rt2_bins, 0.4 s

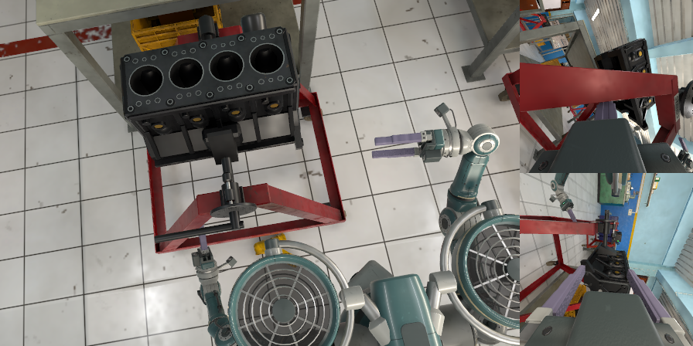R 454 -41 772, 14 98 -13, 2 13 99, 80. L 414 453 481, 87 -6 48, -48 -24 84, 0. Camera 160 241 1690, 30 1 -96, -16 -98 -6

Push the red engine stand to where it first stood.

0 128 128 128 128 128 128 0 124 116 127 128 128 128 255
